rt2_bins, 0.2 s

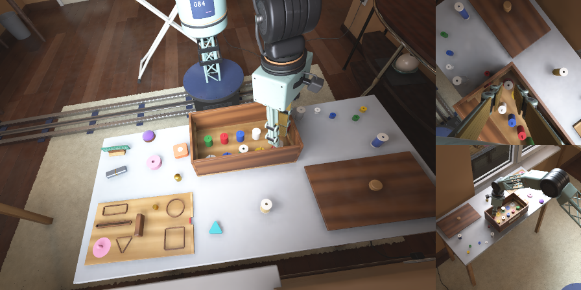R 1015 147 838, 8 7 -99, 69 -72 0, 34. Camera 1353 -27 1363, -54 -2 -84, 13 99 -10

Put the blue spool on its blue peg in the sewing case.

0 128 130 154 128 128 128 206
